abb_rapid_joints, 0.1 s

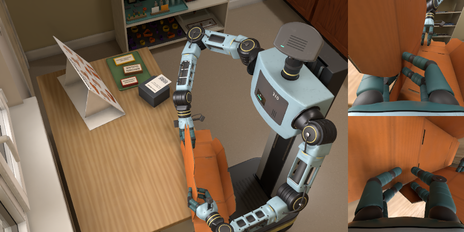R joints 65 66 -96 116 93 -35 -40, 404 -121 25, 13 63 -77, 16 75 64, 17, tips 19 -16 130, 19 18 132, -19 18 131, -19 -16 130. L joints 20 21 -5 72 103 -88 -2, 503 133 86, 7 -99 -15, -100 -6 -5, 0, tips 18 -1 127, 19 -13 130, -19 -13 133, -19 -2 126. Torso joints 665. Base. Camera 900 776 1477, -27 -57 -77, -91 41 1
T_ROB_R: MoveAbsJ [65.2,65.8,-96.2,116.4,92.9,-34.9,-39.9], vmax, fine, tool0;
T_ROB_R: g_MoveTo 17.5;
T_ROB_R: Set_thumb [18.6,-15.9,130.5];
T_ROB_R: Set_index [18.6,17.8,131.5];
T_ROB_R: Set_middle [-18.6,17.5,131.0];
T_ROB_R: Set_ring [-18.6,-15.9,130.4];
T_ROB_L: MoveAbsJ [19.6,21.0,-5.5,71.7,103.2,-87.6,-2.2], vmax, fine, tool0;
T_ROB_L: g_MoveTo 0.0;
T_ROB_L: Set_thumb [18.1,-0.8,126.6];
T_ROB_L: Set_index [18.6,-12.9,130.4];
T_ROB_L: Set_middle [-18.6,-12.7,132.7];
T_ROB_L: Set_ring [-18.6,-2.0,125.8];
Set_torso [665.0];
Set_base [0.0,0.0,0.0];

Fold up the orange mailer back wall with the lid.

T_ROB_R: MoveAbsJ [65.5,59.6,-92.1,102.2,109.1,-44.5,-62.5], vmax, fine, tool0;
T_ROB_R: g_MoveTo 17.7;
T_ROB_R: Set_thumb [18.6,-17.9,131.5];
T_ROB_R: Set_index [18.6,16.8,131.5];
T_ROB_R: Set_middle [-18.6,17.5,130.9];
T_ROB_R: Set_ring [-18.6,-17.9,131.4];
T_ROB_L: MoveAbsJ [21.1,20.9,-5.9,69.9,102.7,-87.6,-2.2], vmax, fine, tool0;
T_ROB_L: Set_thumb [18.1,-14.9,118.0];
T_ROB_L: Set_index [18.6,17.4,111.3];
T_ROB_L: Set_middle [-18.6,24.3,107.9];
T_ROB_L: Set_ring [-18.6,-22.1,111.3];
